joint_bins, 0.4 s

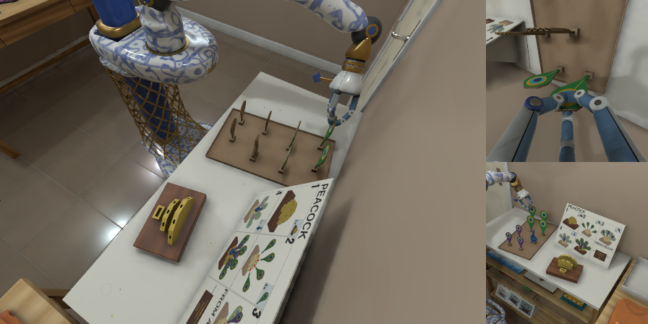R joints -11 69 -3 41 -32 71 -47, 725 -14 141, 13 -52 -84, 41 80 -43, 0, tips 0 -5 145, 6 3 146, -9 6 146. Torso joints 563. Base. Camera 687 -589 669, -22 47 -85, 87 48 4

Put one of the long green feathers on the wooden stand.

128 122 128 128 129 133 124 82 128 128 128 128 128 128 128 128 128 128 128 128 128
